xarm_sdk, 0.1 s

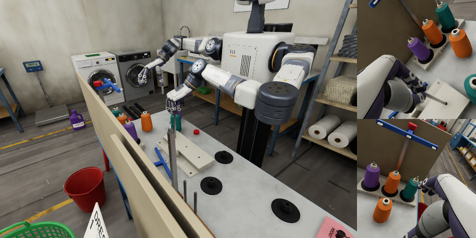R 459 -302 238, 25 22 -94, 96 -19 21, 96, tips 15 -12 123, 21 106 124, 4 106 125, -13 107 122, -28 104 102. L 478 -56 168, 7 -6 -100, -91 40 -9, 0, tips 16 -36 124, 24 -49 125, 7 -51 125, -10 -42 59, -22 -40 54. Camera 858 555 535, -48 -73 -49, -82 57 -4
right.set_servo_cartesian([458.7, -302.4, 237.6, 167.6, -14.7, 81.9])
right.set_gripper_position(850)
right.move_thumb(14.9, -12.0, 123.1)
right.move_index(21.1, 105.6, 124.2)
right.move_middle(3.9, 106.3, 125.3)
right.move_ring(-12.5, 106.7, 121.6)
right.move_little(-28.1, 104.4, 102.2)
left.set_servo_cartesian([478.0, -55.8, 168.2, -175.0, -1.8, -113.8])
left.set_gripper_position(0)
left.move_thumb(16.3, -36.4, 123.9)
left.move_index(24.0, -48.9, 125.3)
left.move_middle(6.6, -50.9, 124.8)
left.move_ring(-9.7, -41.7, 59.5)
left.move_little(-21.6, -40.3, 53.9)

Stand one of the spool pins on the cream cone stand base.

right.set_servo_cartesian([459.1, -302.7, 237.3, 167.7, -14.7, 81.9])
left.set_servo_cartesian([478.0, -55.8, 163.6, -175.0, -1.8, -113.8])
left.move_thumb(15.5, -40.0, 122.4)
left.move_index(23.0, -47.3, 124.3)
left.move_middle(6.3, -47.8, 123.3)
left.move_ring(-9.8, -41.7, 59.3)
left.move_little(-21.4, -40.4, 53.9)
